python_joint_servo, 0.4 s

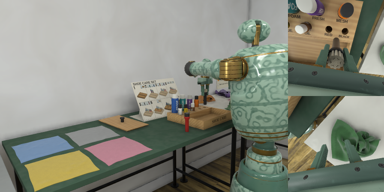R joints 89 72 -76 115 129 -117 21, 430 -358 186, 1 1 -100, 87 -50 0, 44. L joints 97 -9 -88 65 124 -112 106, 486 -102 168, 0 1 -100, -8 -100 -1, 33. Torso joints 301. Base. Camera -558 1256 466, 78 -60 -18, -61 -79 -3
right.servo_j([1.548, 1.257, -1.319, 2.001, 2.243, -2.045, 0.375])
right.gripper.move(0.044)
left.servo_j([1.691, -0.151, -1.536, 1.140, 2.162, -1.951, 1.851])
left.gripper.move(0.033)
torso.move(0.301)
base.move(0.000, 0.000, 0.000)

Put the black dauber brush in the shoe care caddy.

left.servo_j([1.645, -0.323, -1.515, 0.803, 2.073, -1.915, 1.664])
left.gripper.move(0.029)
